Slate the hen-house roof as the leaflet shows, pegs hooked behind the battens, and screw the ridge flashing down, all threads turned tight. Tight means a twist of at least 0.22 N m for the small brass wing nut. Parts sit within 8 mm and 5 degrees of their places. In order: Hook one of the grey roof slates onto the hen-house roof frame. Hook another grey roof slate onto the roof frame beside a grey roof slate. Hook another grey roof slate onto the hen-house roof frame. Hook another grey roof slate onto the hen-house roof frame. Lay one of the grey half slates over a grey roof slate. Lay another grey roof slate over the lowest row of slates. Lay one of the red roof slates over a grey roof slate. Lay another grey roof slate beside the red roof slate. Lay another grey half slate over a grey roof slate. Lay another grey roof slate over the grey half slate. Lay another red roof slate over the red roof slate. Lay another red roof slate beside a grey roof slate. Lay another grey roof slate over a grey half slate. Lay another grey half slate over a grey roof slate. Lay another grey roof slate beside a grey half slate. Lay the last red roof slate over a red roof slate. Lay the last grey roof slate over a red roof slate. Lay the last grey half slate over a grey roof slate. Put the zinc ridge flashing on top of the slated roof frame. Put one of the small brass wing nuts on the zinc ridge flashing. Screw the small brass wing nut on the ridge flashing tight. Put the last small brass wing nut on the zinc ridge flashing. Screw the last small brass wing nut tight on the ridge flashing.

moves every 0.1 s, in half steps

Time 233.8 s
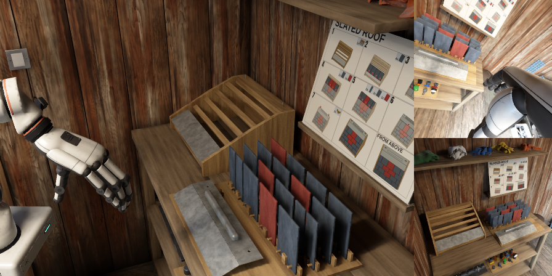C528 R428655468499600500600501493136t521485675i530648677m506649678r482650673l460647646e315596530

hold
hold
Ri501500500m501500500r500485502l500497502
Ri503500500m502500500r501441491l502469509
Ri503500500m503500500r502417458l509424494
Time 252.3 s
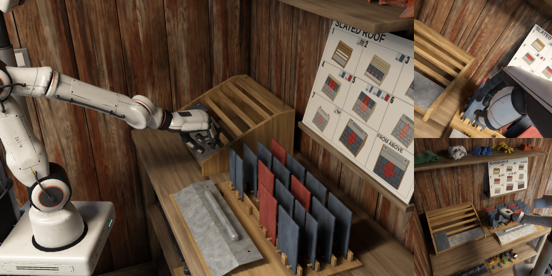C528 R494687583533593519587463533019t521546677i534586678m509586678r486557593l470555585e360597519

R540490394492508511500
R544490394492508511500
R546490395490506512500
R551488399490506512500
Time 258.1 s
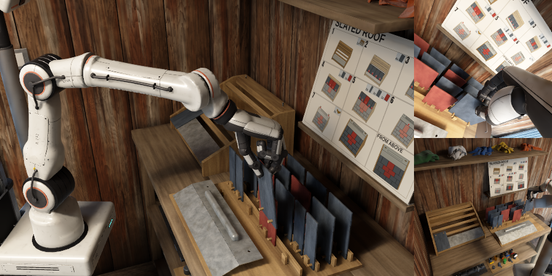C528 R531658500515598490596488526000t521556676i534577678m509578678r486559580l469559573e392596522

R420472572502502486500
R430476578505502483500r499502499
R437478585507500481500
R446478590509496478500
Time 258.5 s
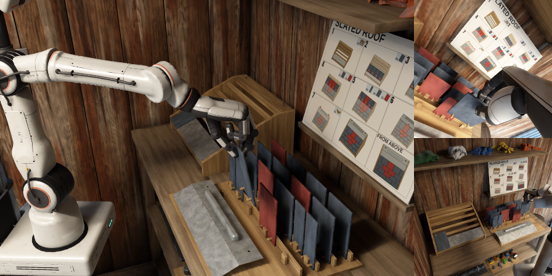C528 R516653517529595492594474523000t521556676i534578678m509578678r485561580l469559573e366596529

R454478592510494476500
R460480593512494476500
R465484595512494476500
R469488598514494473500
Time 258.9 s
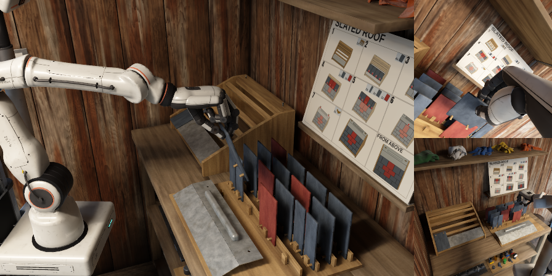C528 R508649539547588500586455524000t521556676i534578678m509578678r485561580l469559572e348600527

R474494601514492475500
R478498601513492478500
R482504602511492480500
R482506604509490480500
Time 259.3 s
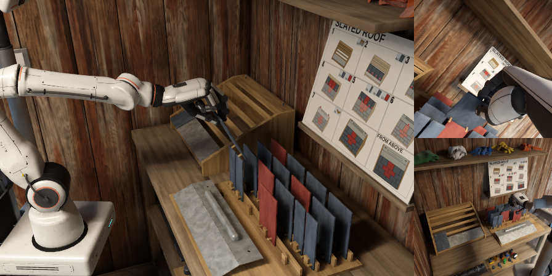C528 R504649561562578509575438524000t521557676i534578678m509578678r485561580l469559572e342603518

R481508608507490483500
R477510609508490485500
R477512607506490485500
R476512605506490485500
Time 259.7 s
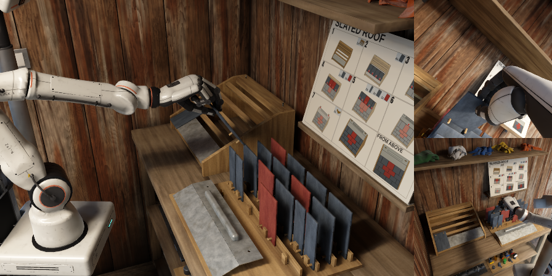C528 R501651584570569516565428526000t521557676i534578678m509578678r485561580l469559572e350601511

R474514603506490487500
R473516599506490487500
R473514599506490487500
R472516602506492487500
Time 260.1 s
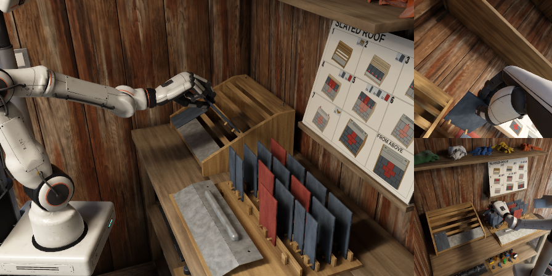C528 R495655607575562523556422527000t521557676i534578678m509578678r485561580l469559572e364597513

R469516598508494487500
R469520596508496487500
R467520596508496487500t503526490i497487495m498485492
R467520595506496489500
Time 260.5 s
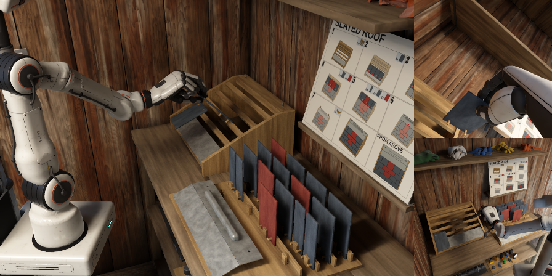C528 R489659629580553527547415524000t521557676i534578678m509578678r485561580l469559572e377595526

R465520595506498487500
R462520593508498487500
R460522592508498487500
R458522592508498487500
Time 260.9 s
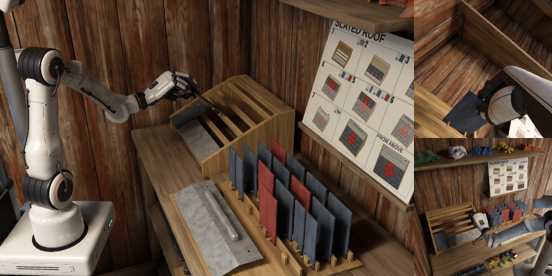C528 R481663651585544530539410520000t521557676i534579678m508578679r485561580l469559572e386598547

R456524590508498487500
R453526589508498485500
R453532585510498484500
R452540581510500484500
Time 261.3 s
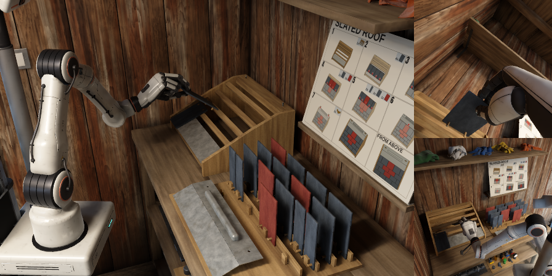C528 R471669671588533533530406515000t521557676i534579678m508578679r485561580l469559572e389606569

R462552569511502482500
R478560554513504482500
R501562532510502488500
R516550512505500493500
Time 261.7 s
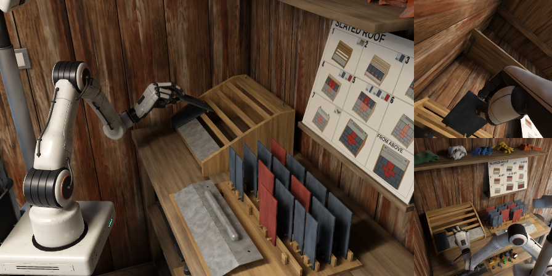C528 R466682684592521533519402507000t521557676i534579678m508578679r485561580l469559572e390622590

R514526498
R504508497t503525491i497485495m500484492
R500496498
hold
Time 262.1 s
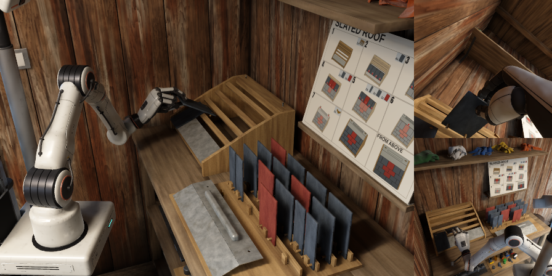C528 R468686684592519533518402506000t521557676i534578679m509579679r485561580l469559572e391625592

hold
hold
R499496496
hold
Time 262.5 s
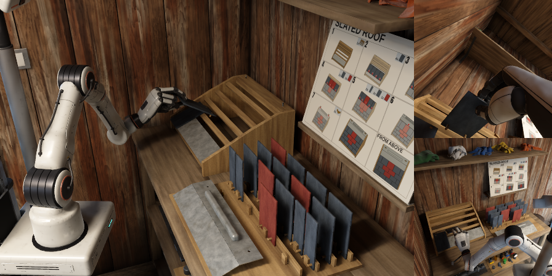C528 R468686684592519533518402507000t521557676i534578679m509579679r485561580l469559572e391625592

R501496496
hold
hold
hold
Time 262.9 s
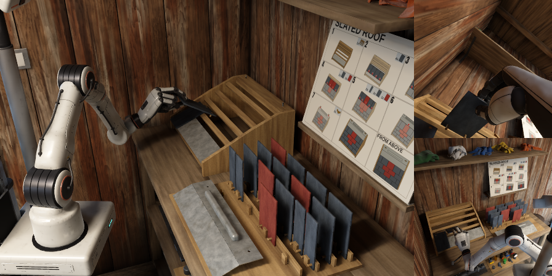C528 R468685684592519533518402507000t521557676i534578679m509579679r485561580l469559572e392625592

R508512501500502498500
R519526503
R517528503500502498500
R508522501
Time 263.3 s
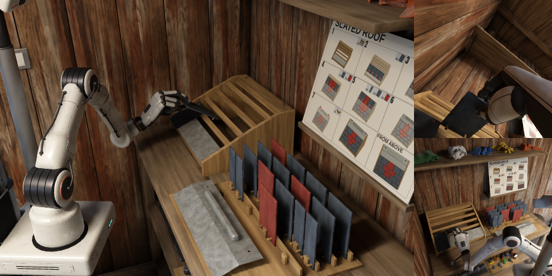C528 R471690685593519532518402507000t521557676i534578679m509579679r485561580l469559572e393629595

R502516498502498498500
R500514498502494498500
R500514498500494500500
R498518498500494500500
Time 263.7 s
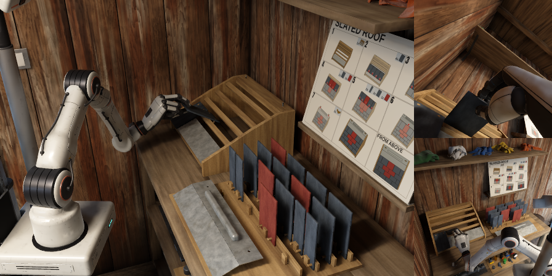C528 R472694685592519534518402507000t521557676i534578679m509579679r485561580l469559572e394631596

R489520496498494502500
R483524493497496507500t503524491i496485494m498483491
R478530491496498511500
R478540491496500513500
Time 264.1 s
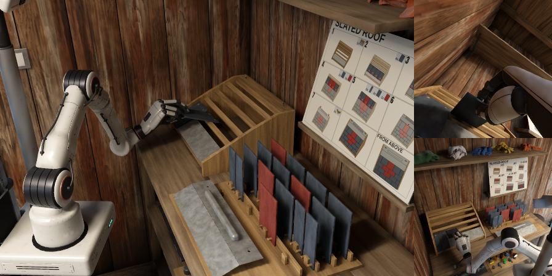C528 R468701684590524537522403510000t521556677i534577678m508577678r485561580l469559572e393631596

R483540493496502511500t503526490m500486492
R487538494496502511500
R493522497497502509500
Rt503528489i497489495m498488494
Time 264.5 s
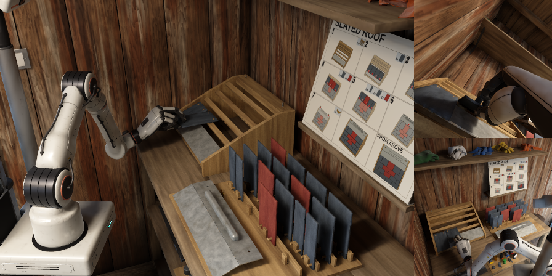C528 R466709683588531535529405512001t521553678i533575678m510576677r485561580l469559572e391633598

hold
hold
R502508500496504511500t502515495i499495498m500494497
R506518501493508517500t501500500i501500500m501500500
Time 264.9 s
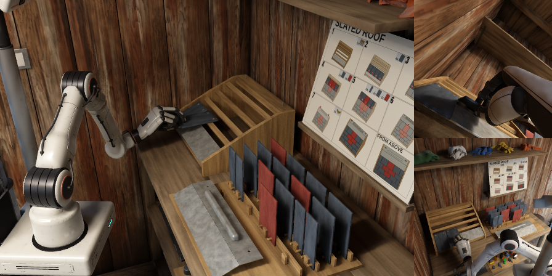C528 R466710684588534533531406513002t521552678i532576677m509576677r485561580l469559572e391632598

R506526501494506513500t501500500i501501500m501500500
R502532500497502509500t500501499i500502500m500501500
R491526495t500503499i500502500m500501500
R482522491499500504500t500501499i499502500m500501500
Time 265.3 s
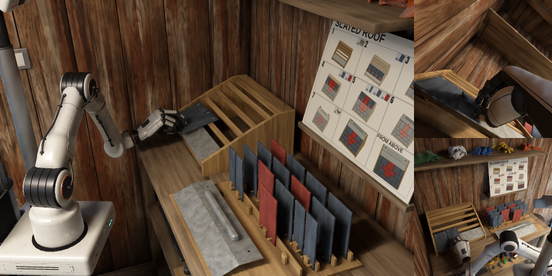C528 R465715683587539530536408513010t521549678i534580678m510582678r485561580l469559572e390634599

R476522488t500495499i500506499m499505499r500497504l501498503
R469520485i500506499m499504499r501496505l500498504
R459504482t500491500i500505500m498503499r500500507l501497508
R454484481499498504500t500494500i500502500m499501500r500499505l500499505
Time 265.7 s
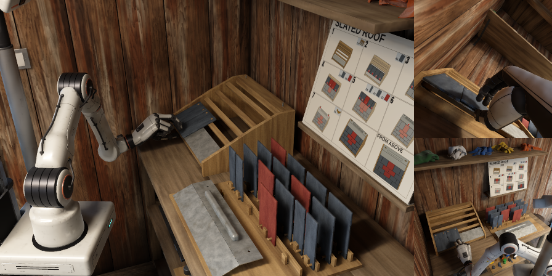C528 R459718681587540530537408514020t521545676i534587677m509587677r486558585l469557577e386634600

R472468474496494515500t500501500i500499500m500499500l501500503
R495460466494488523500i500498500r500500503l501500502
R525450451494486527500m500499501r500500503l501500502
R549448439494486527500r500500503l500500502
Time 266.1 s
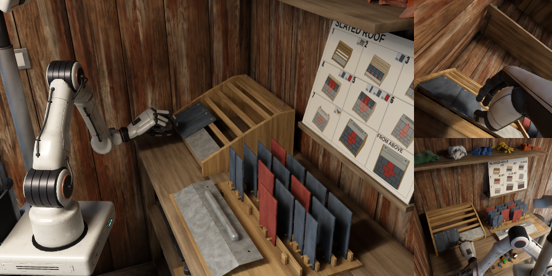C528 R456711674577553534549415520019t521546676i533586678m509586678r486558590l469556582e386618585

R568448432496488525500t500501500r500500503l500500502
R576454431496490523500r500500503l501500502
R582458432498492523500
R584462432498494523500l501499501
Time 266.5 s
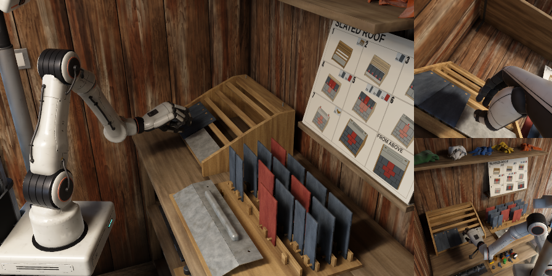C528 R472702660563567538562426527018t521547676i533586678m509586678r486558593l470556584e391603561

R584462430497494521500
R584462430497494521500
R582462428495496521500
R579460426495498521500
